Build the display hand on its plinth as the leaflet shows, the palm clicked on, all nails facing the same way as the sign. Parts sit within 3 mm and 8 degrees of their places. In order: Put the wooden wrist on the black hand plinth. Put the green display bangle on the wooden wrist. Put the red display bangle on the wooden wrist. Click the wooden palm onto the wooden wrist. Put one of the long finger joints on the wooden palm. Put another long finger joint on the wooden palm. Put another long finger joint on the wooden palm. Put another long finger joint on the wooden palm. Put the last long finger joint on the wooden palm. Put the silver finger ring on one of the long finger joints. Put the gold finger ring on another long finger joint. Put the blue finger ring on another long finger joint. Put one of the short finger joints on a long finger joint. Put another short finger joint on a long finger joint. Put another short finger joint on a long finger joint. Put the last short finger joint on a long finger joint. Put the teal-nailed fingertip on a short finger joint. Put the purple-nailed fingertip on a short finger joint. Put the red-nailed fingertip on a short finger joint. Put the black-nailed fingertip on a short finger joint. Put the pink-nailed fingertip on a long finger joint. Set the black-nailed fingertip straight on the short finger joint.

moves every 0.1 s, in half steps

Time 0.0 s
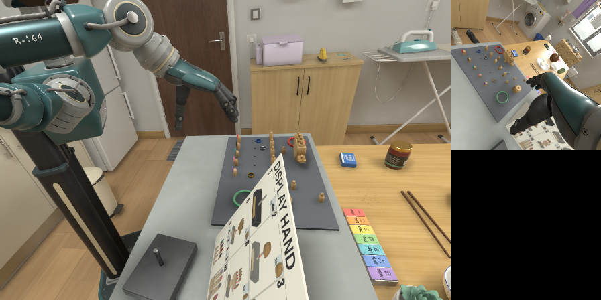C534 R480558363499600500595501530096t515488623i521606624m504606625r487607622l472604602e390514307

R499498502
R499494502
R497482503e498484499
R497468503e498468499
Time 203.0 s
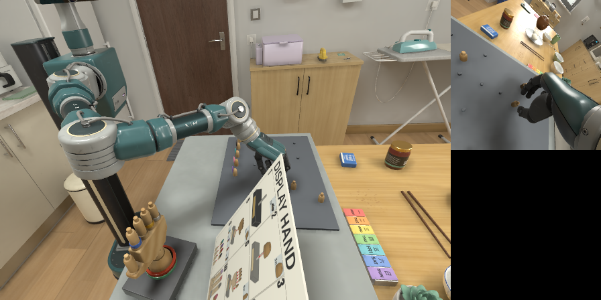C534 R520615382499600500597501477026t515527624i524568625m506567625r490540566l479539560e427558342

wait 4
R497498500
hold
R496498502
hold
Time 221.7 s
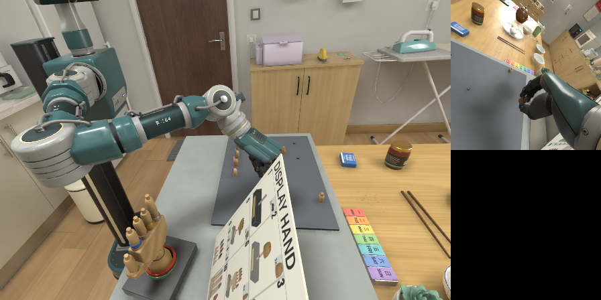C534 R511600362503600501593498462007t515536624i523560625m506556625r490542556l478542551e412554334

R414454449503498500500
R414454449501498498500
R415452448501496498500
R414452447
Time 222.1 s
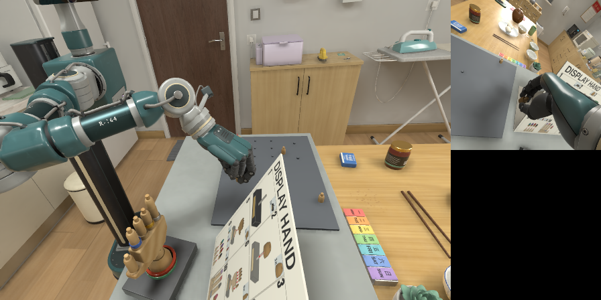C534 R493590351504600502593497464007t515536624i523560625m506556625r490542556l478542551e391550328

R414454447503498500500
R414454449503498500500
R414452449501498498500
R413452448501498498500
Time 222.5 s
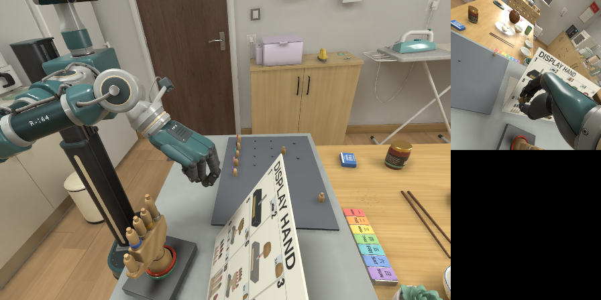C534 R475580339505600504594496466007t515536624i523560625m506556625r490542556l478542551e370548328

R413454448501498498500e416508514
R413460448503498500500e420516518
R415474448e422512523
R420492452500498500500e427510524
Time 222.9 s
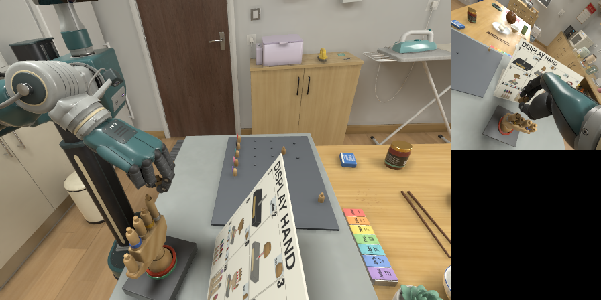C534 R456571327506600505594496467007t515536624i523560625m506556625r490542556l478542551e351549332

R447518470
R476538487500500500500
R494530498
R500510500
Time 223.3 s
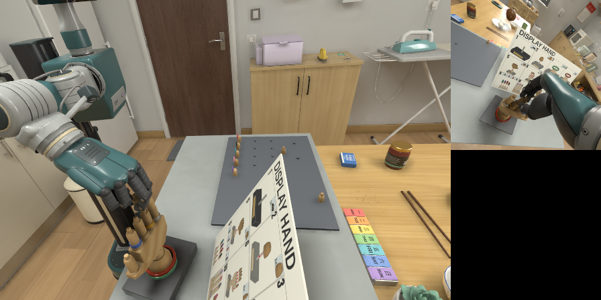C534 R449577323507600505594495467007t515536624i523560625m506556625r490542556l478542551e343551336

hold
R500500503
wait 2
R503500503
hold
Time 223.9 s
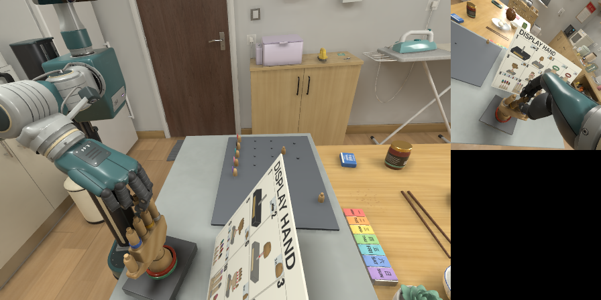C534 R449577323507600505594495467007t515536624i523560625m506556625r490542556l478542551e343551336

hold
hold
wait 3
R500500503499500504500
R500502506495500509500
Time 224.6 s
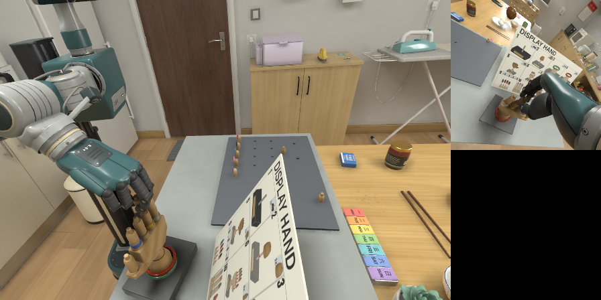C534 R449577323504600504594497467007t515536624i523560625m506556625r490542556l478542551e344550335

R503504505495500509500
R502506504498500506500
R502506501
R500506500
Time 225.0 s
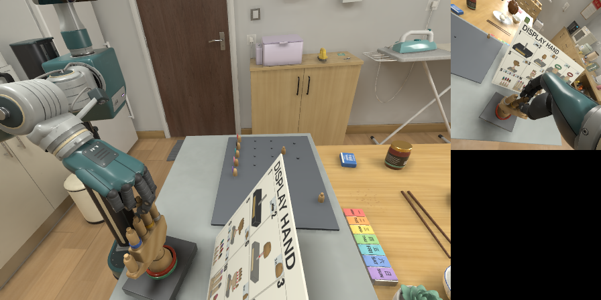C534 R449578323501600503594500467007t515536624i523560625m506556625r490542556l478542551e346549335

R500506500
R500506503
R500504503
hold
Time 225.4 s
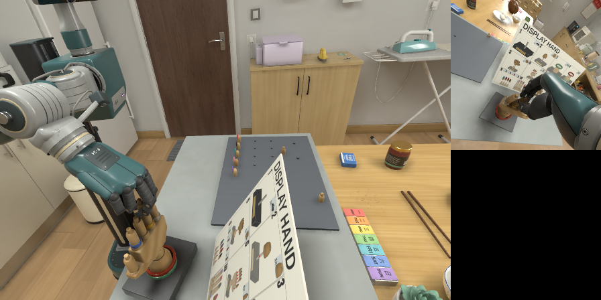C534 R449580323501600503594500467007t515536624i523560625m506556625r490542556l478542551e346549335

hold
hold
R500502503
R500506503
R500510503
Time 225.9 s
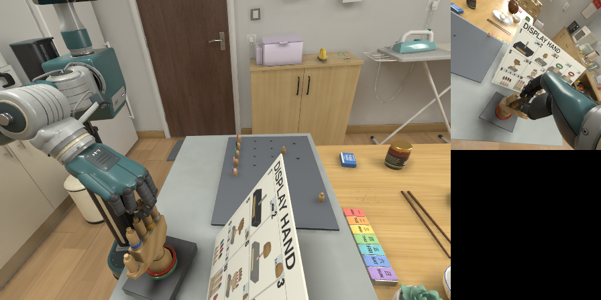C534 R449580323501600503594500467007t515536624i523560625m506556625r490542556l478542551e345549335

hold
hold
R499500502
hold
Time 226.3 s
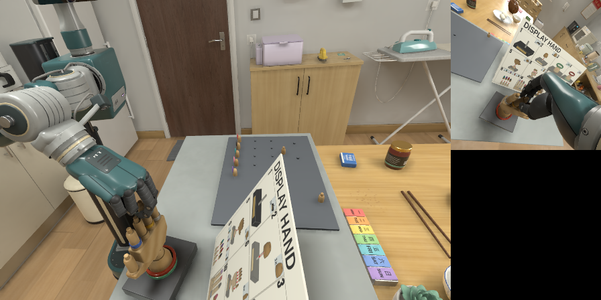C534 R449581323501600503594500467007t515536624i523560625m506556625r490542556l478542551e345549335

hold
R500500503
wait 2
Rt500504499i500497499m500499499
Rt501500500i500499500m500499500
Rt500499500i500501500m500501500
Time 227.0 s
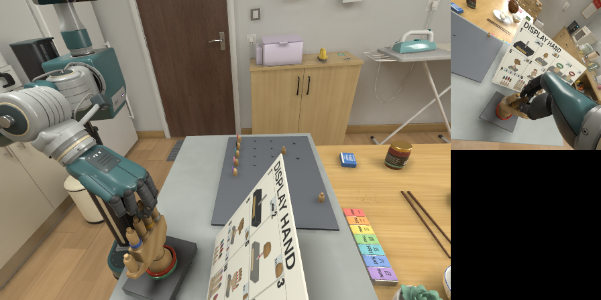C534 R449581323501600503594500467008t515535624i524560625m506556625r490542556l478542551e345549335

Rt500498500i500502500m500502500
Rt500498500i500503500m500503500
Rt500497500i500503500m500503500
Rt500495500i500505500m500507500r500500503l501498502
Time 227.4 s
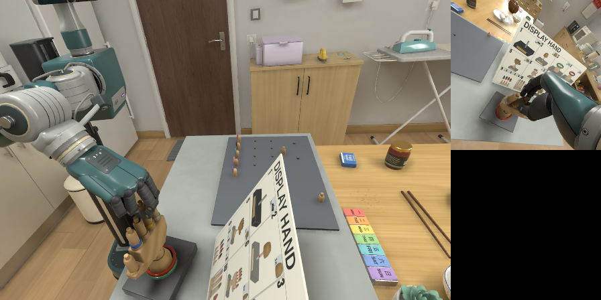C534 R449581323501600503594500467015t515532624i524563625m506560625r490542556l478542551e345549335

Ri500503500r500499504l500499503
Rm500505500r500497505l501498505
Rr500499506l500499503
hold
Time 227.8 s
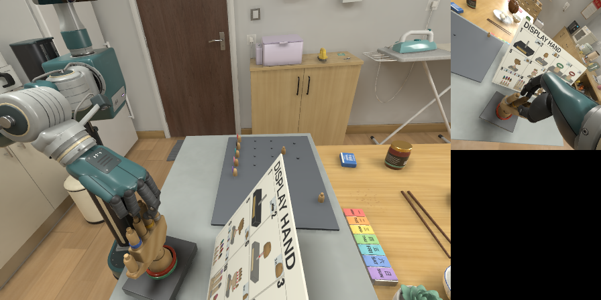C534 R449581323501600503594500467022t515528624i524566625m506566625r490540563l479540556e345549335

Rr500501503l500500502
Rr500500502
hold
Rl500500502
R499486502t500498500i500502500m500502500
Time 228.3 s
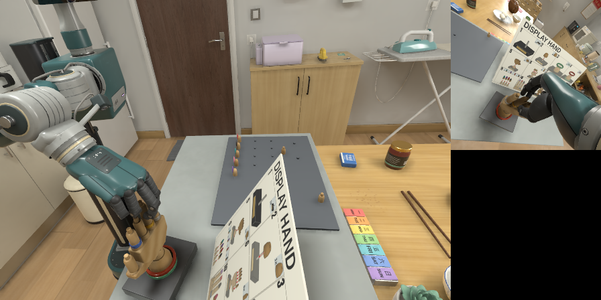C534 R449581323501600503594500467022t515528624i524566625m506566625r490540566l478540558e345549335

R500466503
R508446509i500501500l501499501
R521432518
R543444532
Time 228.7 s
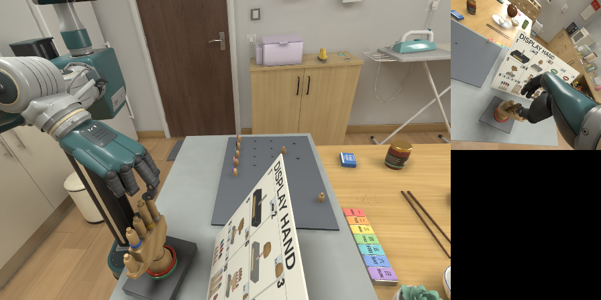C534 R452569325501600503594500467026t515526624i524567625m506568625r490540566l479539560e349548333

R569478549499502502500
R584510559499504502500
R587528562498504499500
R585534561498504499500
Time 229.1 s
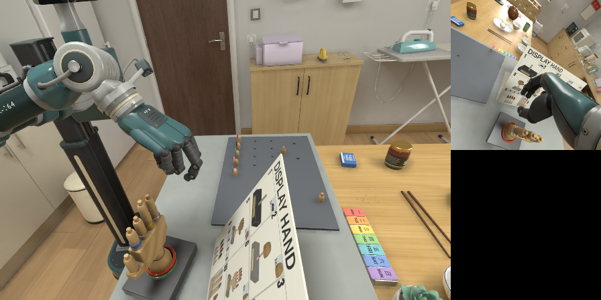C534 R470572337501600502594500465026t515526624i524567625m506568625r490540566l479539560e367547329

R582538558500504500500
R582540555500504500500
R583542551498504499500
R586540548498504499500
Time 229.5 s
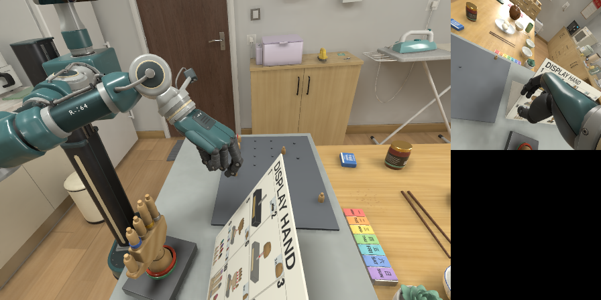C534 R489581348500600502592501462026t515526624i524567625m506568625r490540566l479539560e387549328

R587540546498504499500
R588540542497504500500e591516520
R589540535e587514525
R590540530498504499500e586516532
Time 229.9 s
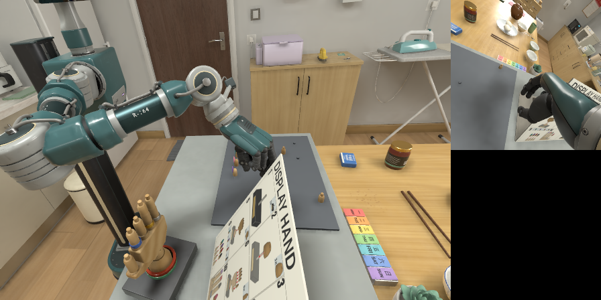C534 R509590356499600501591501460026t515526624i524567625m506568625r490540566l479539560e408553332

R591538526e584520538
R594538523498504499500e585518545
R594540520498504499500
R595538519497504497500
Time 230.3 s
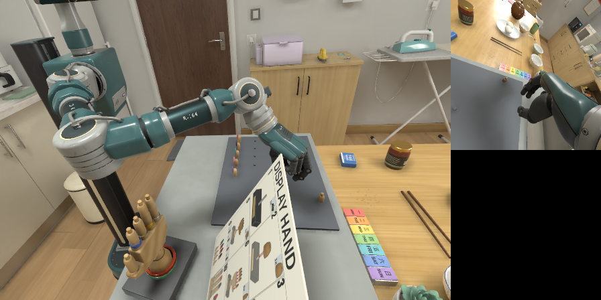C534 R530599360499600501590501457026t515526624i524567625m506568625r490540566l479539560e427557342

R593538517497504497500
R590540515498504499500
R586542514
R567546511
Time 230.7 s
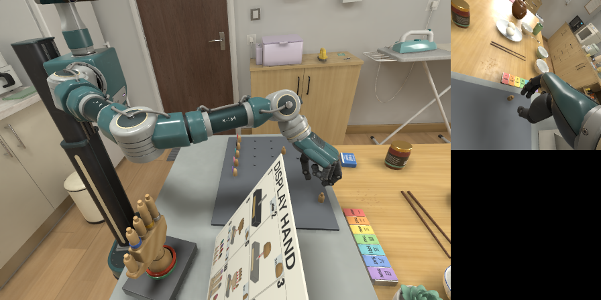C534 R550609364499600501589501455026t515526624i524567625m506568625r490540566l479539560e444561358

R537548506
R513536501
hold
R497500500
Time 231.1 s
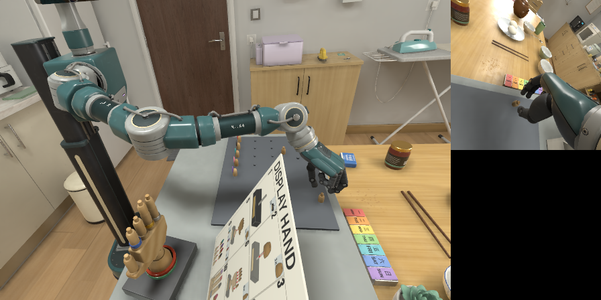C534 R553615364500600500589500455026t515526624i524567625m506568625r490540566l479539560e448564364

hold
hold
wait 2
R494496500
hold
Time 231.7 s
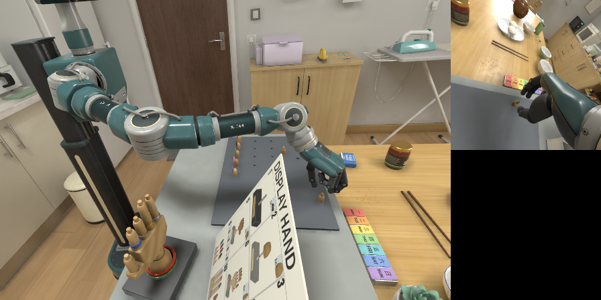C534 R553615364500600500589500455026t515526624i524567625m506568625r490540566l479539560e448564363

hold
hold
hold
R497498503
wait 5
R499522502
R499546502e505514512
